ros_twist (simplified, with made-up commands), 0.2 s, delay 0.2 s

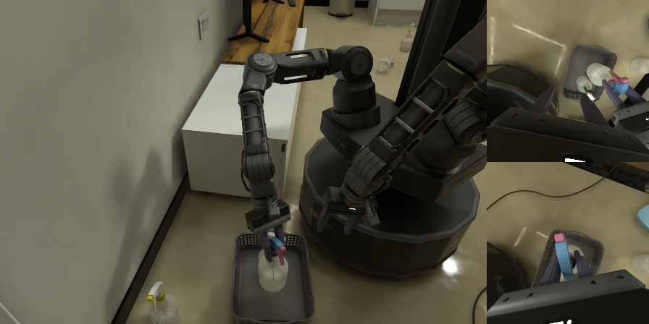R 549 57 270, 3 34 -94, 100 -9 0, 30. L 414 129 360, 1 -22 -98, 80 -59 14, 62. Camera 927 495 1072, -42 -65 -64, -83 55 -2

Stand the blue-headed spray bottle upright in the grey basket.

right_twist: {linear: {x: 0.000, y: 0.002, z: -0.180}, angular: {x: 0.00, y: 0.00, z: 0.00}}
right_gripper: {position: 0.023}
left_twist: {linear: {x: 0.000, y: 0.000, z: 0.000}, angular: {x: 0.00, y: 0.00, z: 0.00}}
left_gripper: {position: 0.062}
